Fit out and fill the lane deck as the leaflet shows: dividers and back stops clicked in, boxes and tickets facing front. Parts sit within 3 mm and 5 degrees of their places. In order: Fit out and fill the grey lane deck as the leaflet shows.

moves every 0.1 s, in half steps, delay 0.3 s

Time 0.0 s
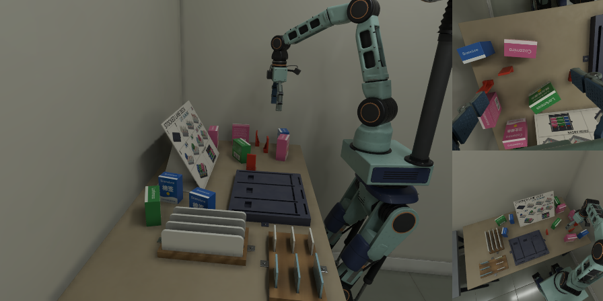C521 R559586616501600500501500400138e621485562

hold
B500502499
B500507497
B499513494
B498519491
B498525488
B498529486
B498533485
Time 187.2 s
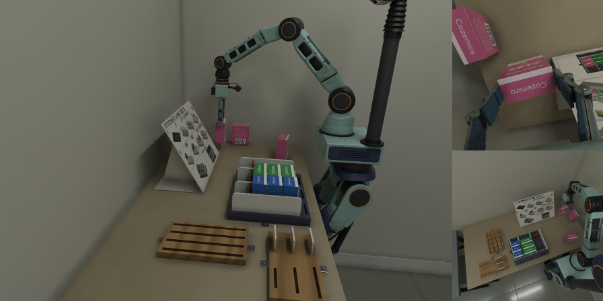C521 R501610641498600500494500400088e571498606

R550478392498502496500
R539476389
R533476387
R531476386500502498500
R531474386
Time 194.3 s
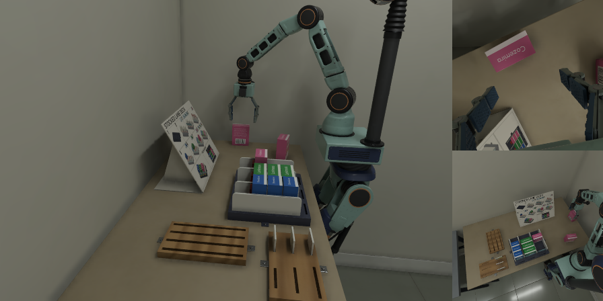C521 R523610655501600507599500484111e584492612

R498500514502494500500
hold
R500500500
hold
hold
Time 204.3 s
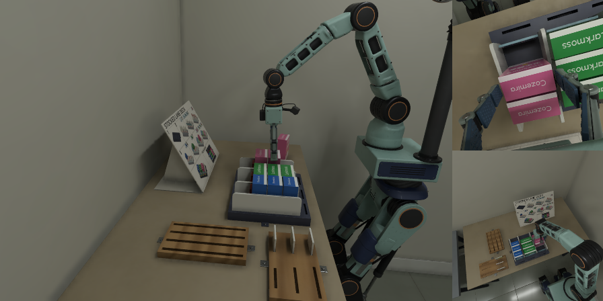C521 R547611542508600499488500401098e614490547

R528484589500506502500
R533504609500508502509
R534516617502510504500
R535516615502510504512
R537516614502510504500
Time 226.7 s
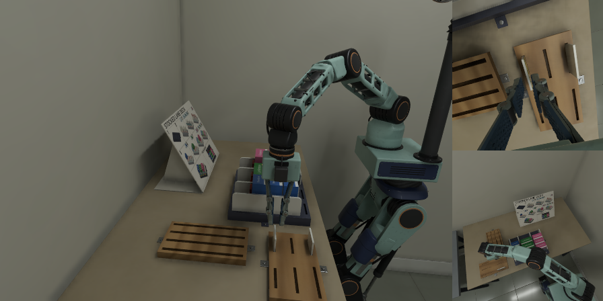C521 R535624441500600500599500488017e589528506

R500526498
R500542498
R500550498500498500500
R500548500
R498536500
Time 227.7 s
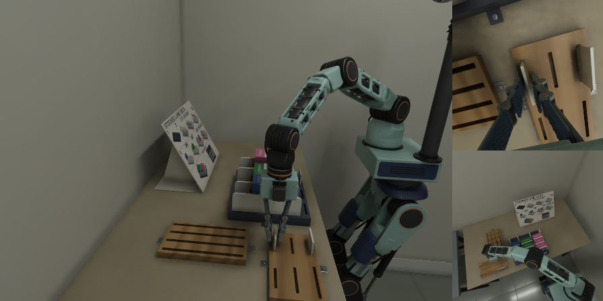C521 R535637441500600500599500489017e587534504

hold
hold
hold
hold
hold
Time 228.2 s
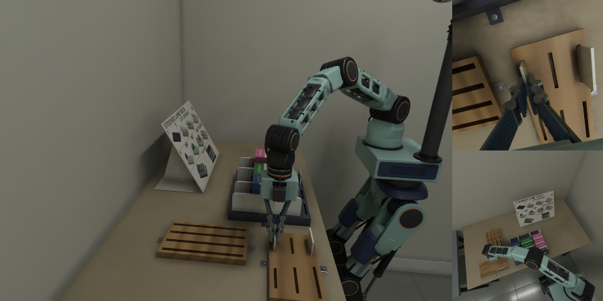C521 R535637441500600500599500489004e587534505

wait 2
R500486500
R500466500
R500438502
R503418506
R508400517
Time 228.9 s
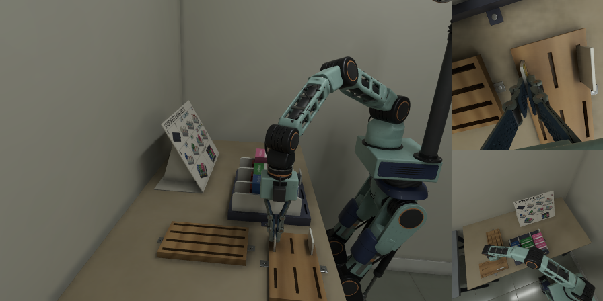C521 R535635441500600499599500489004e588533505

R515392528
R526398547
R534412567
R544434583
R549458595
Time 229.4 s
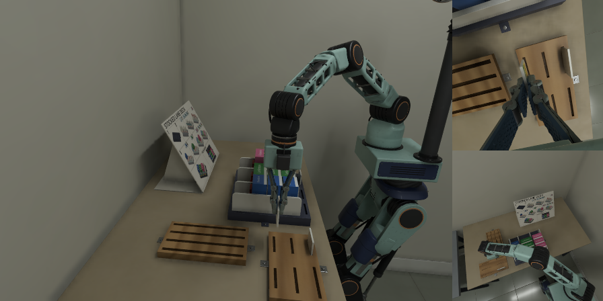C521 R537611446499600499599500488004e594516513

R552480603
R554496604
R557506606
R554510604
R552520605
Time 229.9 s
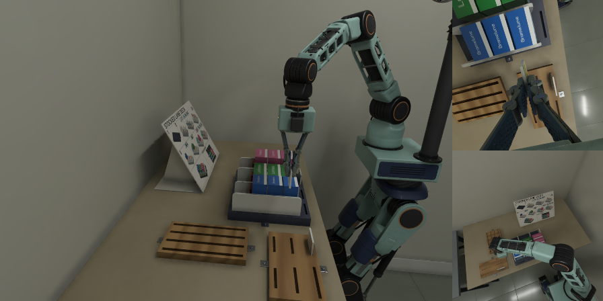C521 R550598470499600499599501488004e609495533

R552532603
R547552593
R541570580
R529586559
R519590538
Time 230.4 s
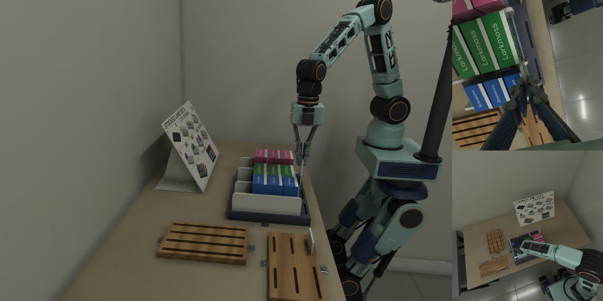C521 R565604498500600499599500488004e624486544

R510580519
R505560507
R500532500
R500512500
hold
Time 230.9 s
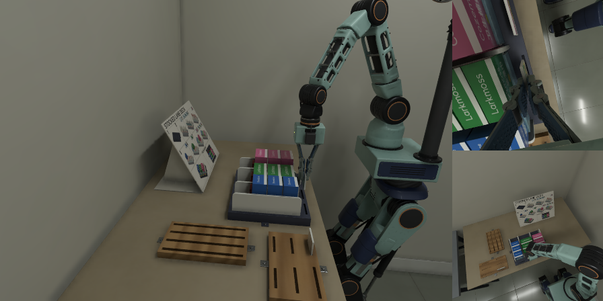C521 R571626510501600499599499489004e616489544

hold
hold
R500502500
R500506500
R500510500
R500512500
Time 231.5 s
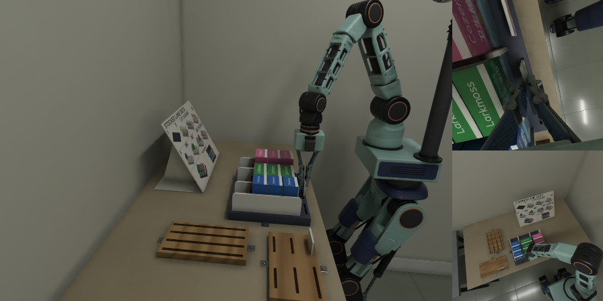C521 R571628510501600499599499489004e615490544

R500512500
R500510500
R500510500
R500512500
R500512500
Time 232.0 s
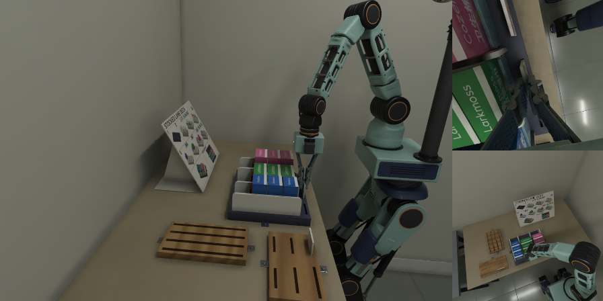C521 R571631510501600499599499489004e612491543

R500512500
R500512500
hold
R500500500
hold
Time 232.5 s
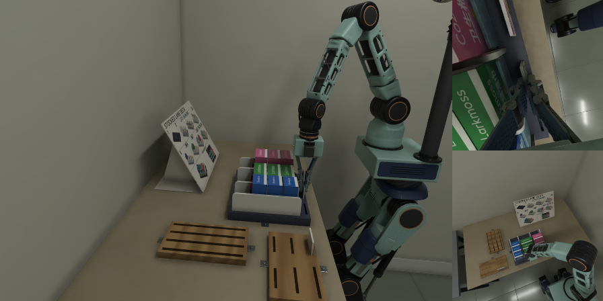C521 R571634510500600499599499489004e610493542

hold
hold
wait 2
R500500500500500500510
R500500500500500500508
hold
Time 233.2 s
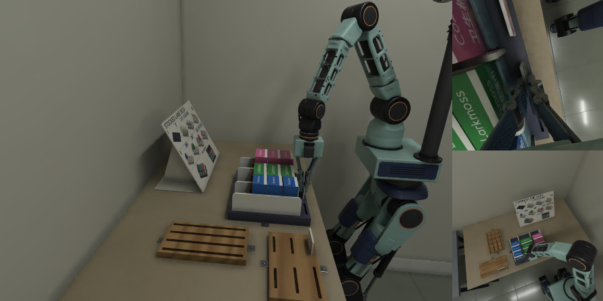C521 R571634510500600499599499489004e610492542

hold
hold
hold
R500484500
R500464498
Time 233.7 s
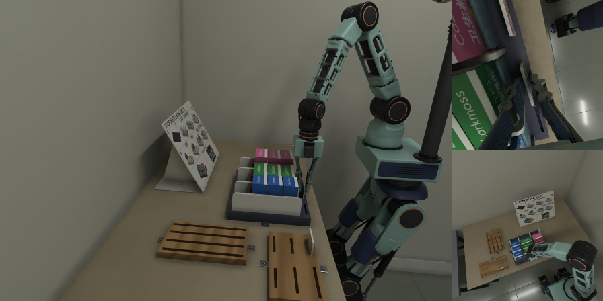C521 R571634510500600499599499489014e610492542

R500438498
R499420490
R497408470
R491406443500500500503
R488428413
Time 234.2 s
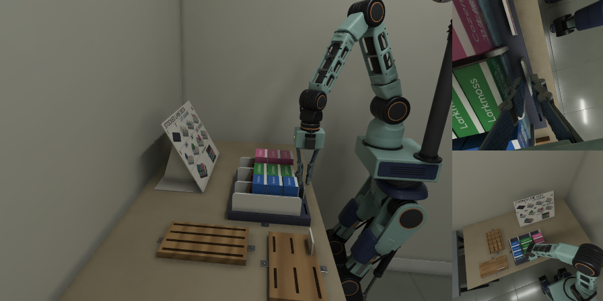C521 R571622509500600499599500488014e620488545

R486460393
R484488381
R482506379500500498500
R484516379
R482522379
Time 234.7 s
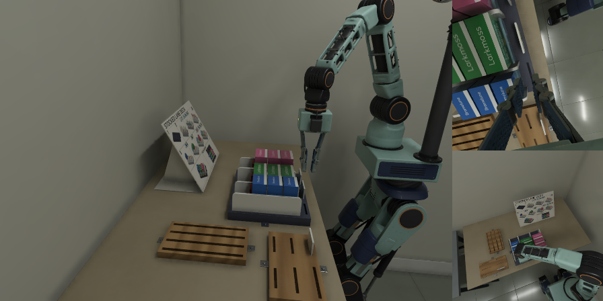C521 R567606486500600500599500488017e619488539

R482528379498500500503
R482532383
R486542393
R487548409
R491548437
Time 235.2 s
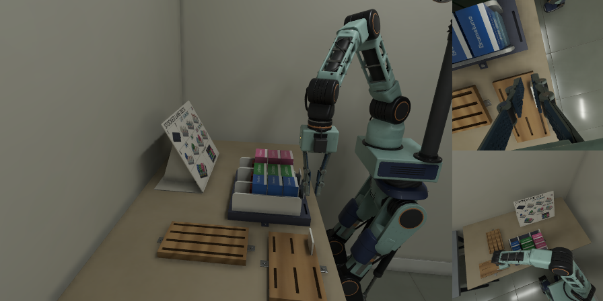C521 R562612453501600500599499488020e604503519

R492542467
R495526489
R500512496
hold
hold
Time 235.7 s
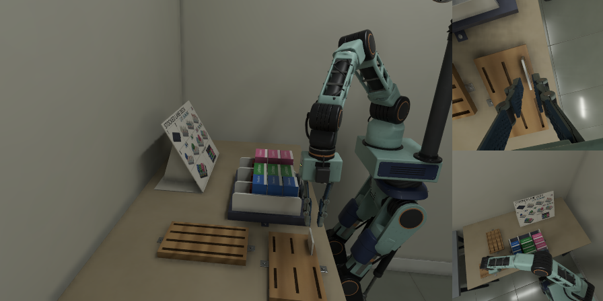C521 R560623438501600500599499488020e599515507

hold
R498512500
R498526500
R498542500
R500550500
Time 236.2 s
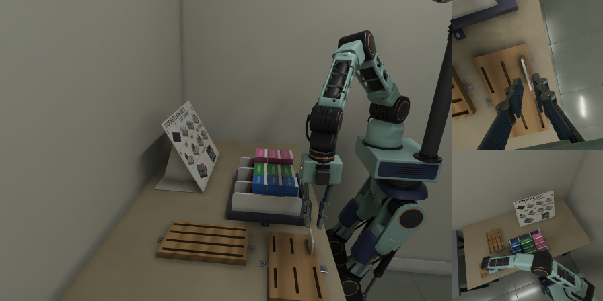C521 R560624438500600499599499488020e599516507

R500546500
R500536500
R498522500
R500512500
hold
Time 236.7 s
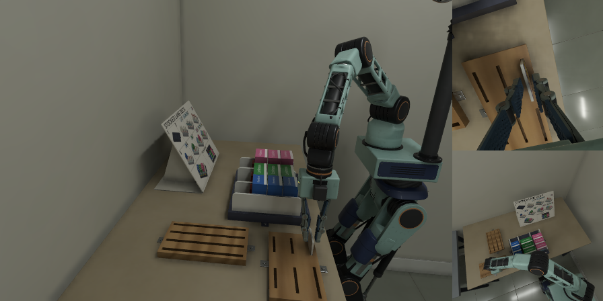C521 R560636438501600499599499488020e596521505

R500500500
R500500500500500500480
hold
hold
hold
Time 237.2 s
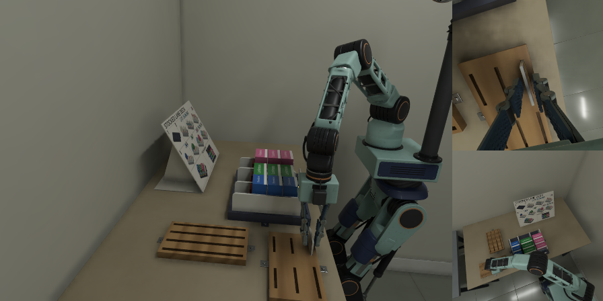C521 R560637438501600499599499488017e596521504

hold
hold
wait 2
R500484500
R500468500
R500454502
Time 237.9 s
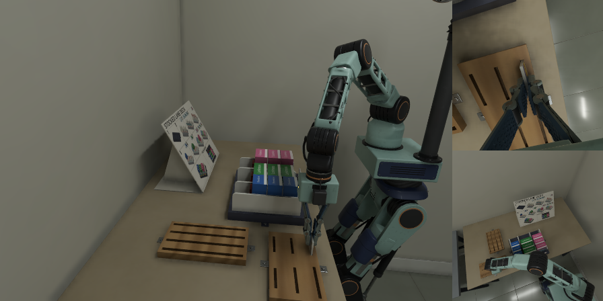C521 R560637438501600499599499488004e596521504

R501448506
R503444524
R508446549
R513452581500500500500
R518460605
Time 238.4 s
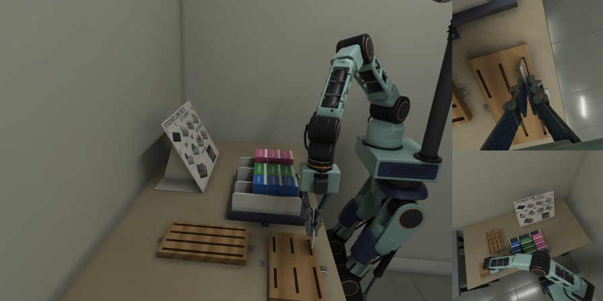C521 R560627439500600499599500488004e599514508

R519464615
R519466615
R516468607
R515476595
R512502571
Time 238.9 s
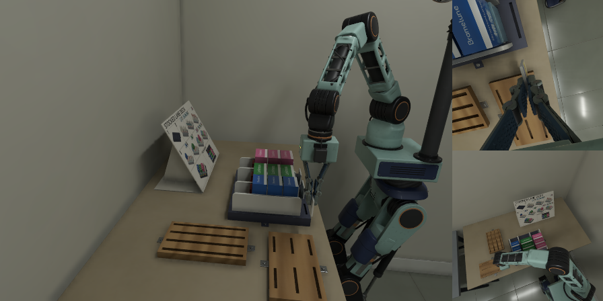C521 R564615464500600498599500488004e609497528

R508530547
R503554522
R501566506
R500562500
R498548500
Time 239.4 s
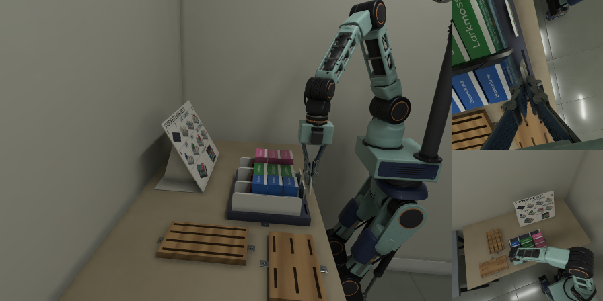C521 R567616484500600499599499488004e613492536

R500526500
R500510500
R500504500
hold
hold
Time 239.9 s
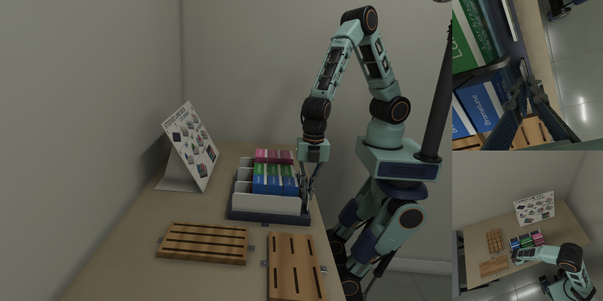C521 R567628484501600499599499488004e607496533

hold
R502502500
R502506500
R500510500
R500510500
R500510500
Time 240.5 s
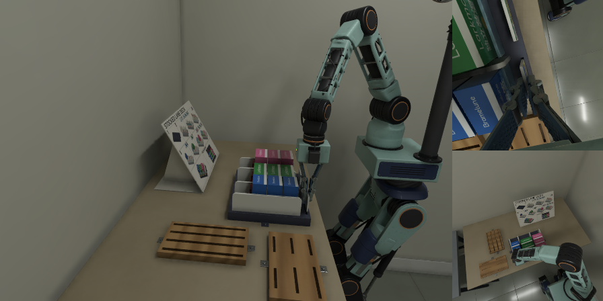C521 R568629484501600499599499488004e607497532

R500512500
R500512500
R500512500
R502512500
R500512500
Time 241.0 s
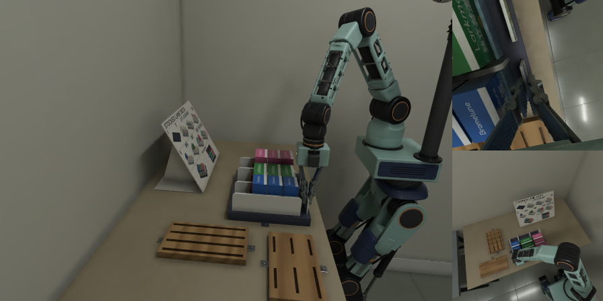C521 R567632484501600499599499488004e605498531

R500512500
hold
R500500500500500500500
hold
hold
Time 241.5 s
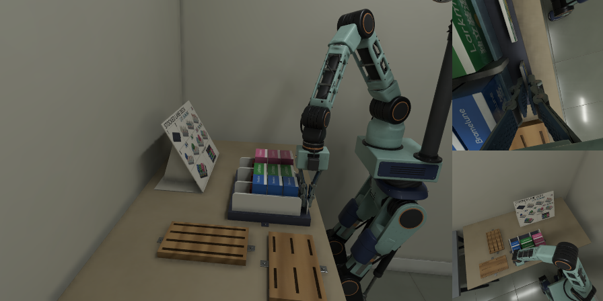C521 R567634484500600499599500489004e604499531

hold
hold
hold
R500500500500500500510
R500500500498500500508
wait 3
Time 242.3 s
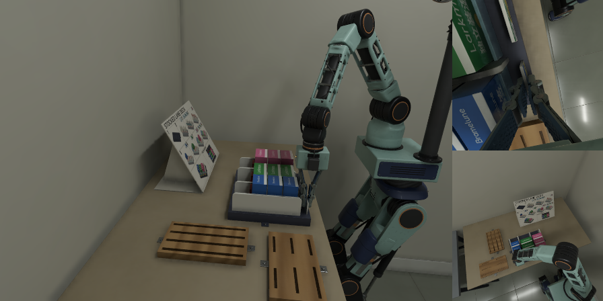C521 R568634484500600499599500489012e604499531

hold
R500486500
R500468500
R500446500
R502430500
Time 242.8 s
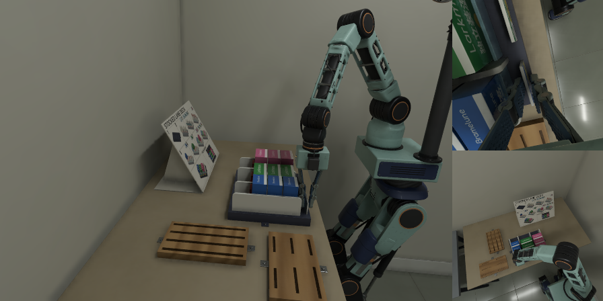C521 R568634484500600499599500489014e605498531

R500412500
R502402500
R510402499
R520406498502500498540
R532416494502500498540
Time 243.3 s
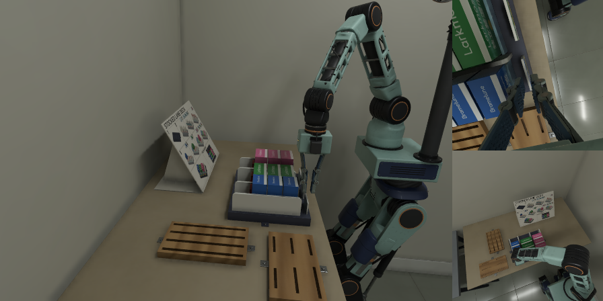C521 R568615484500600498599500488014e616490537

R536432496502500500540
R530456497502500500540
R520474498502500498540
R508490499500500498540
R502498500500500500538
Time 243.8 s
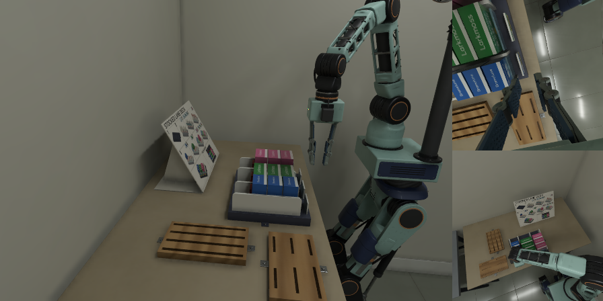C521 R574593484499600499599501488041e630484541

hold
hold
hold
hold
hold
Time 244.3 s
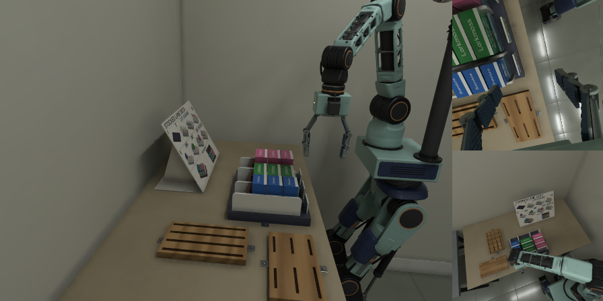C521 R576591483500600499599500488100e632484541

hold
hold
hold
hold
hold
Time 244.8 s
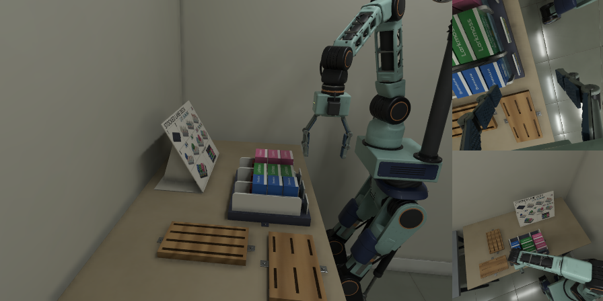C521 R576591483500600499599500488100e632484541

hold
hold
hold
hold
hold
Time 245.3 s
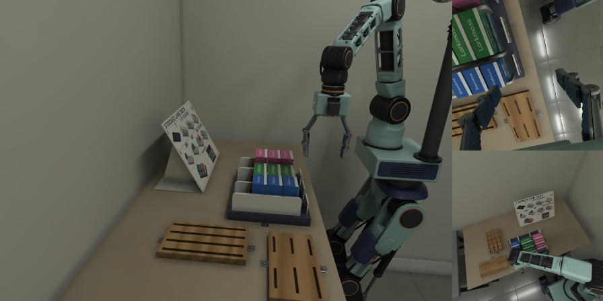C521 R576591483500600499599500488100e631484541

done
